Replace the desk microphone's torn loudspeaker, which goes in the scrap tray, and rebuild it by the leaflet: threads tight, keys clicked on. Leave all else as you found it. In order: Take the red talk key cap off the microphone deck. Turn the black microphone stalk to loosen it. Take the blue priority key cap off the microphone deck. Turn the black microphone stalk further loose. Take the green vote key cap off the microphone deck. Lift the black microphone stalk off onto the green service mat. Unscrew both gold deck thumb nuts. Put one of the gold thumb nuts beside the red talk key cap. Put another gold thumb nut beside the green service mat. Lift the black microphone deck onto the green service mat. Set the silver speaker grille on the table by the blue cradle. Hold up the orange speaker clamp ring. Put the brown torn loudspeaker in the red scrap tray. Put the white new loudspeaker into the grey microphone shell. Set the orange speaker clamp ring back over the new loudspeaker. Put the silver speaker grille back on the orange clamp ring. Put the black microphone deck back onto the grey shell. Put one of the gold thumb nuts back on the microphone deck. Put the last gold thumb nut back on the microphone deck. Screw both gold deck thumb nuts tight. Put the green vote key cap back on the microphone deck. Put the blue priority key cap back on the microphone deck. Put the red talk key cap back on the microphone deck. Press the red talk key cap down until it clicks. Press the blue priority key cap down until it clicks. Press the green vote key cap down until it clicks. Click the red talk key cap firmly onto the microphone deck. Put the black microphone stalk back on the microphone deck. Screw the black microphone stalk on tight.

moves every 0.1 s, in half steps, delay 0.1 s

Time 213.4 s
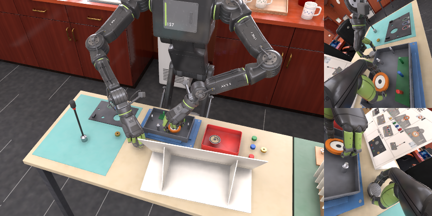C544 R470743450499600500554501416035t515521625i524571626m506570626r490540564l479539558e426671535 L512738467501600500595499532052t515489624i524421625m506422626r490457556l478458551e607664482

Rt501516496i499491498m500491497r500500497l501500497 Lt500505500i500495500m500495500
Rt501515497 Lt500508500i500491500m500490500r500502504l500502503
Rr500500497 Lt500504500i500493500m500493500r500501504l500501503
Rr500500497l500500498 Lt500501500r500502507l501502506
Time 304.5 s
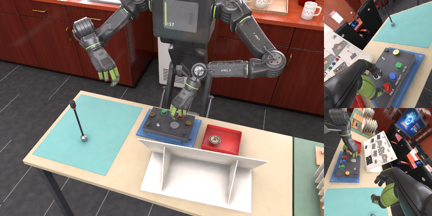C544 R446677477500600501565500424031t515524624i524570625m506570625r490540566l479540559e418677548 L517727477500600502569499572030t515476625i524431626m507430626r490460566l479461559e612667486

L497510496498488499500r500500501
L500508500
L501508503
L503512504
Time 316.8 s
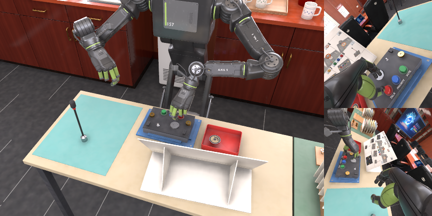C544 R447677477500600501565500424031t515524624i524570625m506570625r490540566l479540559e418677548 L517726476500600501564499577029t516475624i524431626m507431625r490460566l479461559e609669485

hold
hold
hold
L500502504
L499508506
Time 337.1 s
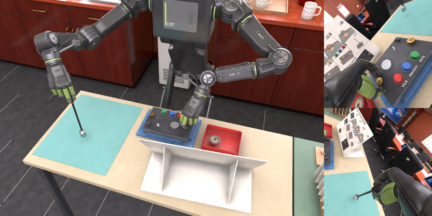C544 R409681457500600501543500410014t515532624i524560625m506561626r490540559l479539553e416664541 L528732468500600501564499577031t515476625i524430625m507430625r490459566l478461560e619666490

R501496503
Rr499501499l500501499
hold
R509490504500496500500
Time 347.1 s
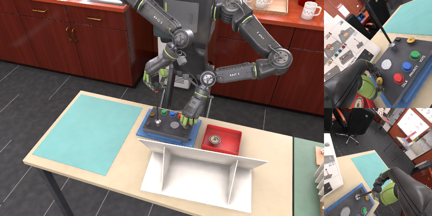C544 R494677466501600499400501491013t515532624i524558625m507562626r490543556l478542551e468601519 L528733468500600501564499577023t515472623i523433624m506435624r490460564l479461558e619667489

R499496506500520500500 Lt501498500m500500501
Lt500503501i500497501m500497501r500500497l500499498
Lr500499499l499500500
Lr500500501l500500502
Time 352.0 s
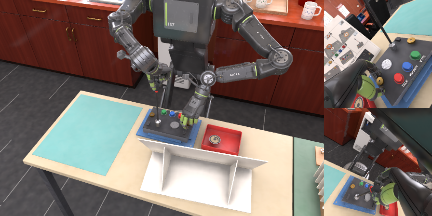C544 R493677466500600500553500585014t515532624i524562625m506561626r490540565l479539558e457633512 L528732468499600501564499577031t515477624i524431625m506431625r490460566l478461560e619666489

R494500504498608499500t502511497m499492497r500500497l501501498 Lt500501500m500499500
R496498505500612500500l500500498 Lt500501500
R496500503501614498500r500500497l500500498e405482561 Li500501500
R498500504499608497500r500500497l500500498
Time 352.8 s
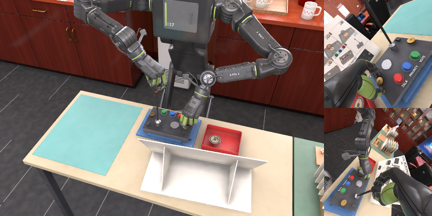C544 R492677466499600500587501451014t515532624i524562625m506560626r490540558l479540553e422622533 L528732468500600501564499577032t515477624i524430625m506430625r490460566l478461560e619667489

R498500504498568499500t502509497m500493497r500501499l500501499
R500500504500568500500t501511497
R500500504500568500500t501509497i499495498m500494497r499501499 Lt501499501
R501498503500568500500t501508498i499496499r499501499e531472490
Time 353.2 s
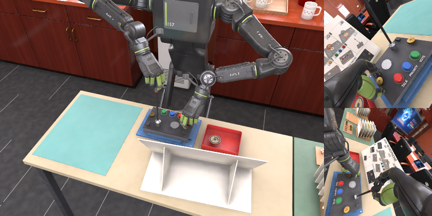C544 R492677466500600499551500414014t515532624i524562625m506560626r490541557l478541551e426605536 L528732468500600501564499577032t515477624i524430625m506430625r490460566l478461560e619666490

R501498503500576500500t501509498e521510475
R499498502501592498500t501510497i499495498m500493497r500501499
R499498502498604499500t502511496
R502498501499610502500 Lt501499499
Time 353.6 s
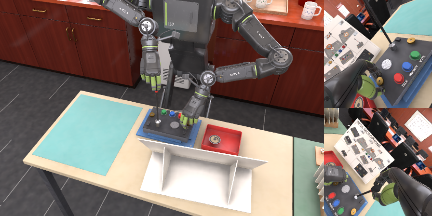C544 R493677466500600500505500400014t515532624i524562625m506560625r490542556l478542551e434602532 L528732468500600501564499577031t515477625i524431625m506430625r490460566l478461560e619666489

R502498501500612500500i499495499e598492456
R500498500500612500500
R500496500500610500500e579532455
R501496498498610499500e553574448
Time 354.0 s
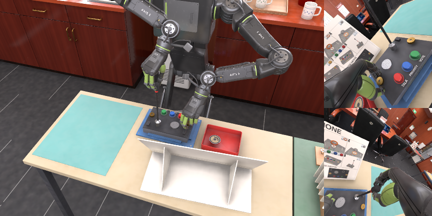C544 R493677466500600500423500437014t514531624i524560625m506559625r490543556l478542551e453600523 L528732468500600501564499577031t515476624i524431625m506430625r490460566l478461560e619666489

R501496498498598499500t501506499i500498500m500497499e533590454
R500496500501576498500t501500500i500500499m500499500e525580465 Li500499500
R500496500501548498500t501497500i500502500m500502500
R501498503501522498500t501496500i500505500m500503499
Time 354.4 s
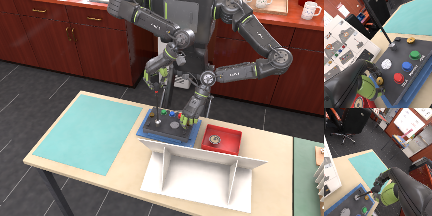C544 R493677466500600499400500503015t513531624i524561625m506561626r490543556l478542551e462616514 L528732468500600501564499577031t515477624i524431625m506430625r490460566l478461560e619666489

Rt501494500i500507501m500508499r500499502l500499501 Lt500498500
Rt501497500m500508498r500497503l500500503
R497500501498476499500m500505499r500498506l500499503e482508500
R497498501498434499500t501500501i500502500m500501500r500499504l501498506e456488513 Lm500501500
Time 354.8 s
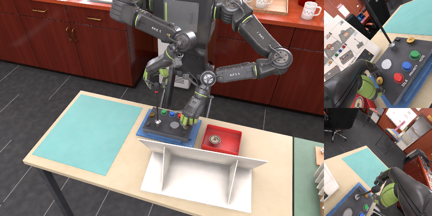C544 R494677466500600500401500513027t514525624i524567625m506568625r490541558l478541552e463618513 L528732468500600501564499577031t515476624i524430625m506430625r490460566l478461560e619666489

R498498504500402500500r500500503e446450530
R497498505502388501500r500500502l500500503
R497498505502384501500r500500502l500500502
R498498504501384498500r500500502
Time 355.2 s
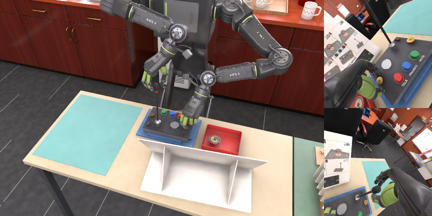C544 R494677466500600500414500450029t515525625i524569625m506569625r490540562l479539558e451612518 L528732468500600501564499577031t515476624i524430625m506431625r490460566l478461560e619667489

R496498503501384498500r500500502e400514548 Lm500499500
R496498503500384500500r500500502 Li499500500
R498498504498390499500r500500502e420528548
R496498503499404497500
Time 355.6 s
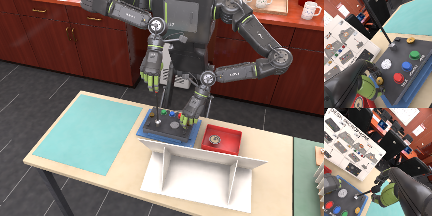C544 R493677466499600501484501401029t515525625i524569625m506569625r490540565l478539559e431614528 L528732468500600501564499577031t515476624i524430625m506430625r490460566l478461560e619666489

R497498501499414497500
R498498499501420498500
R498500499501424498500 Li501500500
R498500499501424498500e493536497
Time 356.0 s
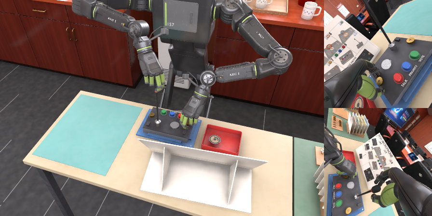C544 R493677466499600499544500410029t515525625i524569625m506569625r490540566l478539559e421621534 L528732468500600501564499577031t514476624i523430625m506430625r490460566l478461560e619667490

R497500501500422500500
R497498501500420500500 Lt501498500
R499498502500416500500
R500500500500406500500e552534451 Li500501500
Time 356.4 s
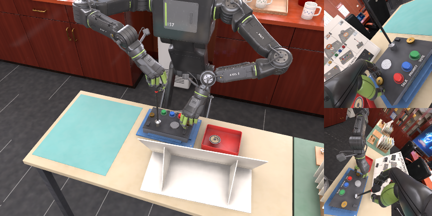C544 R492677466500600500590500456029t515525625i524569625m506569625r490540566l478539559e421630531 L528732468500600501564499577031t515476624i524430625m506430625r490460566l478461560e619667489

R500500500500394500500
R500498500500386500500
R501500503500384500500t500504500i500497500m500498500e615500435
R501498503499386502500t500506500i500495500m500495500 Li500500501
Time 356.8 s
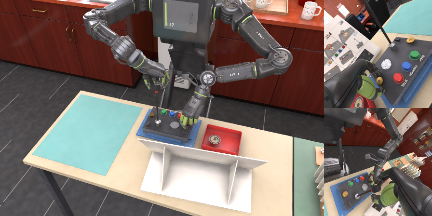C544 R492677466500600500598500520029t515525625i524569625m506569625r490540566l478539559e436637520 L528732468500600501564499577031t515476624i524431625m506430625r490460566l478461560e619667489

R501498503499392502500t500506500i500495500e627476456
R500496504501424503500t500505500i500495500m500495500 Lt501498500
R498496504498468504500t500506500i500495500m500495500 Lt501500500
Rt500501499i500495500m500495500 Lt500501500
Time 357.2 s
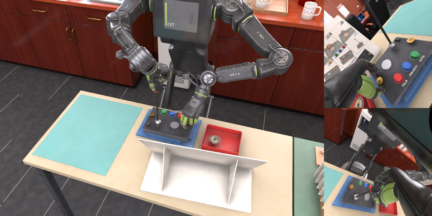C544 R493677466502600500549499587019t515530625i524564625m506564625r490540566l478539559e458633511 L528732468499600501564500577029t515475624i524431626m506430625r490460566l478461560e619666490

R496498505499500502500i500499500m500495500 Li499499500
Rt501507498i499498499m500499499 Li500498500
Rt501513497i499496498m500498498r500500498l501500499 Lt499501500
Rt501515497i499495499m500497498r500500497l501500497 Li500498500
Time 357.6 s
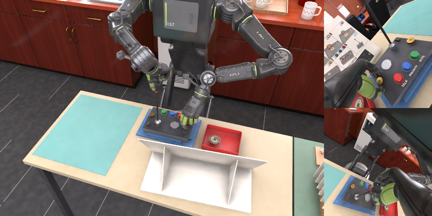C544 R493677466501600500546500589016t515530625i524561626m506561626r490540566l478539559e459633511 L528732468499600501564500577029t515475624i524431626m506430625r490460566l478461560e619667490

R496498503500530500500t501512497 Lt499502500
R498498504500570500500i499494498m500495498r500500497e425502522
R497500505500596500500t502512497m500494498r500500497l501500498 Li500498500
R497500505500608500500t502513496l501501498e389498547 Lt499502501
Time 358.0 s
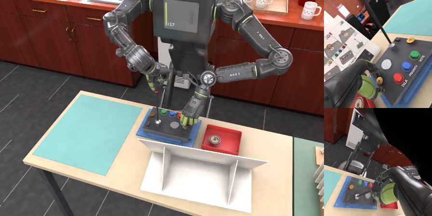C544 R493677466500600500567500574014t514533625i524561626m506562625r490540563l479539556e451633513 L528732468499600501564500577030t515475624i524431625m506430625r490460566l478461560e619667490

R498498504498612499500t503514496i498493498m499493497r500500497l500500498 Lt499502501
R498498504498612499500l500500498 Li500498500
R498498504499606497500t504514496r500501497l500500498e426468558 Li500500499
R498498504499598497500m500493497l500501498e449446551 Lt499503500i500501500
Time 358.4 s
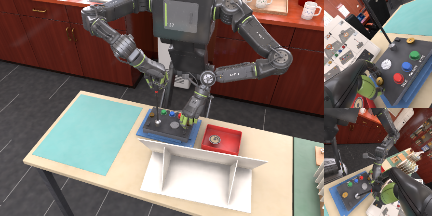C544 R492677466499600500599501511013t514533625i524561625m506562625r490540560l479540554e429632525 L528732468500600501564499577030t515475624i524429625m506430625r490460566l478461560e619667489

R499500502498590499500
R499500502498580499500r500501498l500501499e492428531
R498498504498572499500 Lt499503500
R499500502500570500500
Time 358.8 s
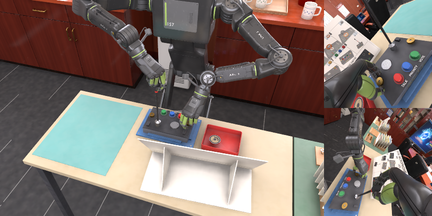C544 R492677466500600500583500444013t515533625i524561626m506562625r490541558l479541552e422618534 L528732468500600501564499577031t515476624i524430625m506430625r490460566l478461560e619666490

R499500502500568500500r499501499l500501499 Li500501500
R499498502499568502500e532456498 Lt500503501
R499498502499570502500e523494484
R499498502500582500500e529506472
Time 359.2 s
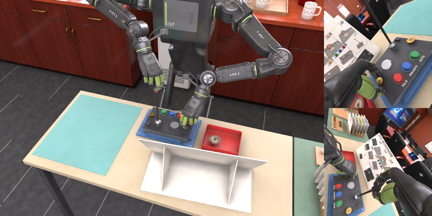C544 R493677466500600500538500408013t515534625i524562626m506562625r490542556l478542551e428604536 L528732468499600501564500577032t515477624i524430625m506430625r490460566l478461560e619667490

R499498502500596500500
R500498500500606500500
R500498500500610500500e593480458
R500498500499610502500 Lt500502500
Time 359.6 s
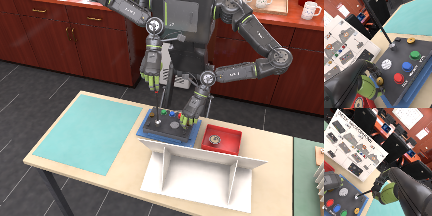C544 R493677466500600500481500402013t516533625i524562626m506561625r490542556l478542551e438603529 L528732468500600501564499577031t515477625i524431625m506430625r490460566l478461560e619666489

R497498501499610502500
R498498499498612499500e580530458
R500496500498612499500t501513496i499493498m500495498r500501500e558568452 Lt499502500
R500496500500594500500t501506498i500497499m500498499e534586456
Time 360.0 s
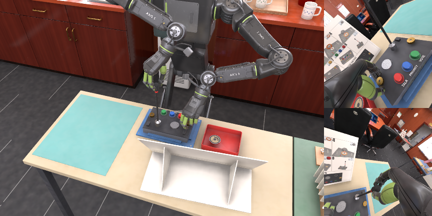C544 R494677466501600499409500458013t515533625i524561626m506561625r490542556l478542551e457604520 L528732468500600501564499577031t515476624i524431625m506430625r490460566l478461560e619667489

R497496501501572498500t501499500i500501500m500500499r500499500e524574467 Li500499500
R498496504501544498500t502497500i500503500m500502500r500499500
R498498504t502496500i500505500m500504500
Rt501492500i500508500m500508500r500499502l500499501
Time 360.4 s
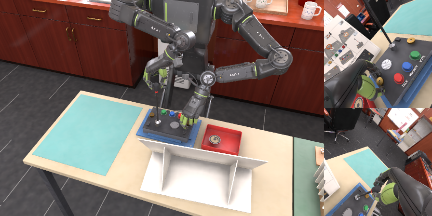C544 R493677466500600499401500512017t514530625i524562626m506563625r490542556l478542551e463618513 L528732468500600501564499577032t515477624i524431625m506430625r490460566l478461560e619666489

Rt500494500i500506500m500506500r500499506l501498505
R499500502500468500500t500497500i500503500m500502500r500499505l500499504e481504502
R499498502500424500500l501498504e457478515
R498498504500398500500r500500502l500499504e443448531 Lt499501501
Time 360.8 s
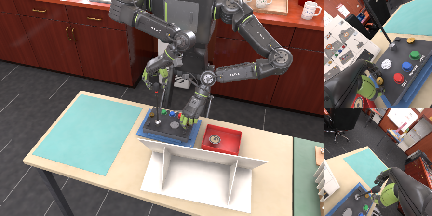C544 R493677466500600500400500510030t515524625i524569626m506570625r490540560l478540554e461618513 L528732468500600501564499577031t515477624i524430625m506430625r490460566l478461560e619667489

R497498505500388500500r500500502l501499504
R497498505500384500500r500500502
R498498504501382498500r500500502
R498498504501384498500r500500502l500500501
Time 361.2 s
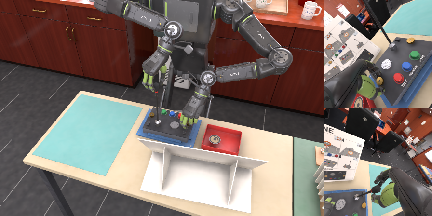C544 R493677466500600500430500429029t515524625i524569626m506568625r490540563l479539559e445611521 L528732468500600501564499577031t515476625i524430625m506430625r490460566l478461560e619666489

R498498504500384500500r500500502e407526551
R498498504498394499500
R497498501499408497500r500500501 Lt500501500
R497498501501414498500
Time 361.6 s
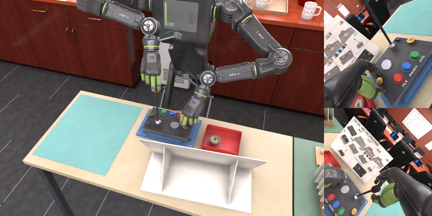C544 R493677467499600500508500400029t515524625i524569626m506568625r490540565l478539560e426616531 L528732468500600501564499577031t514476625i524430625m506430625r490460566l478461560e619666489

R498498499501420498500e473532514
R498498499501424498500
R498498499501424498500e496534494
R497500501500422500500 Lt500501499
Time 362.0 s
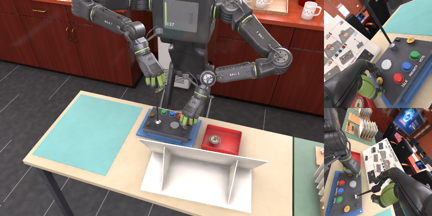C544 R492677466499600500565500424029t515524625i524569626m506568625r490540566l478539560e420623534 L528732468500600501564499577031t515476625i524430625m506430625r490460566l478461560e619666489

R499498502498418499500
R499500502500414500500
R500500500500404500500
R500498500500394500500e577522441 Lt501499500
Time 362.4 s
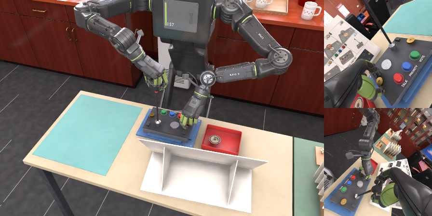C544 R492677466500600500597500474029t515524625i524569626m506568625r490540566l478539560e423633529 L528732468500600501564499577032t515477624i524430625m506430625r490460566l478461560e619667490

R502498501500386500500
R502498501499384502500t500507500i500494500m500496501 Lt500499501
R501500503499386502500e624490448
R500500504501394503500t500507500i500494500m500495500e625474460
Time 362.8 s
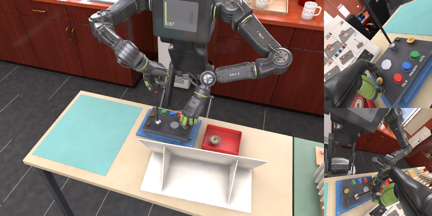C544 R492678466501600500584499554027t515526625i524568626m506568625r490540566l478539560e443636516 L528733468499600501564500577031t515476624i524430625m506430625r490460566l478461560e619666490

R500498504501432503500t500506500i500494500m500494500
Rt500501500i500494500m500494500
Rm500494500
Rt500505498i499497499m500499499
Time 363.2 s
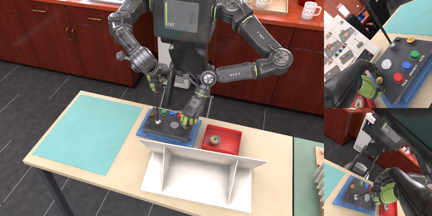C544 R493678466502600500547499588016t516530626i524561626m506561626r490540566l478539560e459633511 L528732468500600501564499577030t516475624i524430625m506430625r490460566l478461560e619666489

Rt500511497i499496498m500497498r500500499l500500499 Lt499501500
R496498503499500502500t501516496i499494498m500495497r500500497l501500497
Rt501517495i499492497m500493497
R496496503499504502500r500500497l501501497 Lt499502500
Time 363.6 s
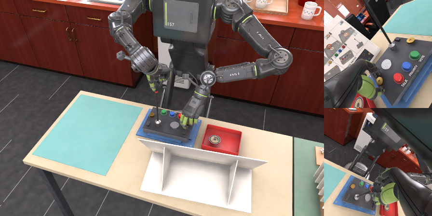C544 R493678466501600500547500588014t515532625i524560626m506561626r490540565l479539559e459633511 L528732468500600501564499577030t515476624i524430625m506430625r490460566l478461560e619666489

R498498504499538502500r500500497l501501497
R497498505498578499500e415500522
R496498505498600499500r500500497l500500498 Li500501500
R497498505500608500500t503515496i498492498m500492497r500501497l500500498
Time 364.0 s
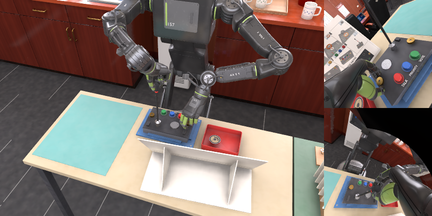C544 R493678466500600500570501571013t514532625i525560626m506561626r490540561l479540555e450633514 L528732468499600501564499577031t515476624i524430625m506430625r490460566l478461560e619667489

R498498504499610497500e398490556
R498498504499610497500t505515496r500501498l500501498
R498498504498604499500
R500498504498598499500e454442551
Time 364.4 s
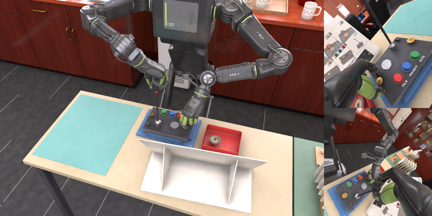C544 R493678466499600500600501498013t514533625i525560626m507561626r490541558l479540553e428631526 L528732468500600501564499577031t515476624i524431625m506430625r490460566l478461560e619667490

R500498504499588497500m499491496r499501499l500501499
R500498504499578497500e498426528
R501498503500570500500
R501498503499568502500t505515495r500501499
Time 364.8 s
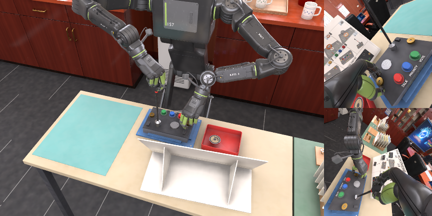C544 R493677466501600500577499436013t514533625i525560626m506561626r490542557l478541551e422617535 L528732468500600501564499577031t515476624i524431625m506430625r490460566l478461560e619666490

R501498503499568502500 Li500499500
R501498503499566502500e531462495
R501498503499568502500e519500483 Lt500501501
R502498501500582500500e532506471
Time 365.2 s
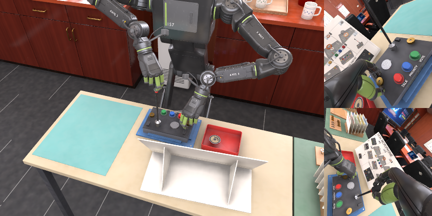C544 R493677466500600500537500407013t515533625i525560626m506561626r490543556l478542551e428604536 L528732468500600501564499577031t515476624i524430625m506430625r490460566l478461560e619667490

R502496501499596502500
R502496501499606502500
R503496499499610502500e597482455
R501496498499612502500
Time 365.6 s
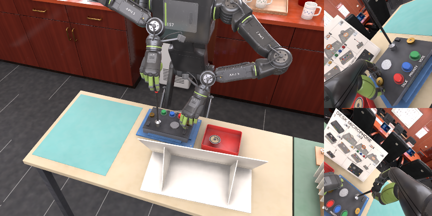C544 R493677466501600500479500402013t516533625i525560626m506561625r490543556l478542551e439602529 L528732468500600501564499577031t515476625i524430625m506430625r490460566l478461560e619667489

R501496498501612503500
R501496498501610503500e576544452
R501494498499610502500t504514496i498493497m500494497e553580448 Lt500502500
R501494498499592502500t502506499i499497499m500497499e536588457
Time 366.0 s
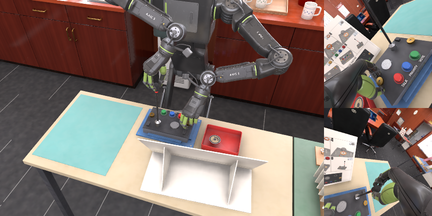C544 R493677466501600500409501459013t515532625i525560626m506560625r490543556l478542551e457605519 L528732468500600501564499577030t515475625i524430625m506430625r490460566l478461560e619666489

R500496500499570502500t500499500i500501500m500501500e529568472
R499496502499540502500t501497500i500503500m500502500
R499496502500514500500t501495500i500505500m500504499
Rt500492499i500510499m500508499r500500503l500498502
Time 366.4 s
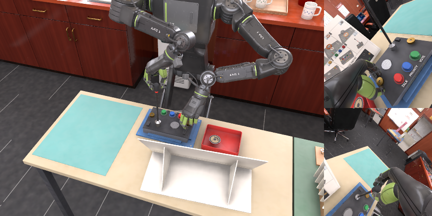C544 R494677466501600499400501510016t515531625i525560626m506563626r490543556l478542551e463619513 L528732468500600501564499577031t515476625i524430625m506430625r490460566l478461560e619666489

R498498504500498500500t500495500i500507500m500508499r500499504l501497503
R498498504500464500500m500504500r500498507l501498505 Lt499502500
R499498502500422500500i499500500m501500500
R498498504500396500500t500501500r500500503l500500502e438460528
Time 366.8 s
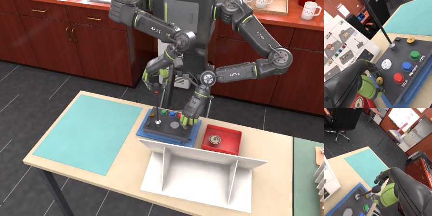C544 R494677466501600499400501502031t515524625i524569626m506571625r490541560l479539554e461618514 L528732468500600501564499577031t515476624i524430625m506430625r490460566l478461560e619666489

R497498505500386500500m500498500r500500502l500500502
R497498505499384502500r500500502 Li500501500
R500498504500384500500
R498496504500384500500r500500502l500500502
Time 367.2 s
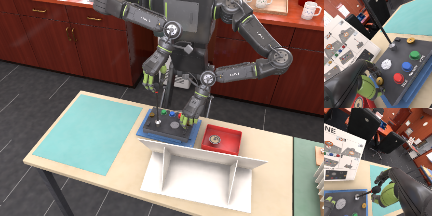C544 R494677466501600500424500435029t515525625i524569625m506569625r490541564l478539557e444613521 L528732468500600501564499577031t515476624i524430625m506430625r490460566l478461560e619666489

R496498503500384500500
R496498503500394500500e425530546
R498498504499408497500
R499498502499416497500
